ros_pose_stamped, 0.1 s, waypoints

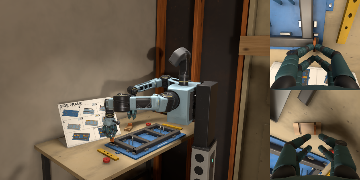R 509 -93 944, 1 0 -100, 29 -96 0, 18, tips 18 -17 131, 19 17 131, -19 17 131, -19 -17 131. L 450 278 919, 1 0 -100, 19 98 0, 0, tips 18 6 130, 19 -9 130, -19 -5 130, -19 5 130. Base. Camera -485 1487 1531, 51 -84 -19, -85 -52 1
right_pose: {position: {x: 0.5085, y: -0.0926, z: 0.9438}, orientation: {x: 0.989, y: 0.148, z: 0.003, w: 0.001}}
right_gripper: {position: 0.0176}
right_thumb: {thumb_x: 0.0184, thumb_y: -0.0172, thumb_z: 0.1312}
right_index: {index_x: 0.0186, index_y: 0.0165, index_z: 0.1308}
right_middle: {middle_x: -0.0186, middle_y: 0.0170, middle_z: 0.1307}
right_ring: {ring_x: -0.0186, ring_y: -0.0170, ring_z: 0.1310}
left_pose: {position: {x: 0.4498, y: 0.2783, z: 0.9192}, orientation: {x: 0.096, y: 0.995, z: 0.001, w: 0.006}}
left_gripper: {position: 0.0000}
left_thumb: {thumb_x: 0.0185, thumb_y: 0.0063, thumb_z: 0.1299}
left_index: {index_x: 0.0186, index_y: -0.0091, index_z: 0.1304}
left_middle: {middle_x: -0.0186, middle_y: -0.0047, middle_z: 0.1298}
left_ring: {ring_x: -0.0186, ring_y: 0.0048, ring_z: 0.1297}
base: {forward: 0.0000, left: 0.0000, turn_left: 0.000}

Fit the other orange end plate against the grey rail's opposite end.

right_pose: {position: {x: 0.5076, y: -0.0918, z: 0.9442}, orientation: {x: 0.989, y: 0.148, z: 0.003, w: 0.001}}
right_gripper: {position: 0.0181}
right_thumb: {thumb_x: 0.0184, thumb_y: -0.0175, thumb_z: 0.1312}
right_index: {index_x: 0.0186, index_y: 0.0169, index_z: 0.1309}
right_ring: {ring_x: -0.0186, ring_y: -0.0170, ring_z: 0.1307}
left_pose: {position: {x: 0.4487, y: 0.2768, z: 0.9074}, orientation: {x: 0.099, y: 0.995, z: 0.002, w: 0.002}}
left_thumb: {thumb_x: 0.0185, thumb_y: -0.0160, thumb_z: 0.1166}
left_index: {index_x: 0.0186, index_y: 0.0258, index_z: 0.1055}
left_middle: {middle_x: -0.0186, middle_y: 0.0265, middle_z: 0.1068}
left_ring: {ring_x: -0.0186, ring_y: -0.0254, ring_z: 0.1068}
base: {forward: -0.0001, left: -0.0001, turn_left: 0.001}
